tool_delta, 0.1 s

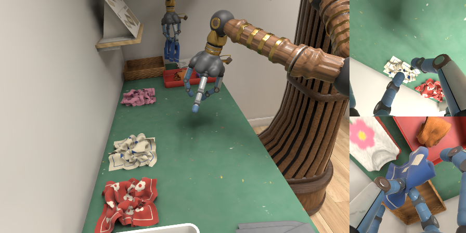R -58 395 1658, -4 100 0, -95 -4 -31, 0, tips 0 -11 179, 93 0 179, 0 8 174, -93 0 179. L 48 425 840, -34 94 6, 93 34 -17, 26, tips 0 23 179, 146 0 157, 0 -23 179, -146 0 157. Base. Camera 644, -5 52 85, 99 10 0

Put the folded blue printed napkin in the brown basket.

R493499500500499502500t500508495i500500500m500487491r500500500 L501500500500500500499t500500501m500499500 B500500500
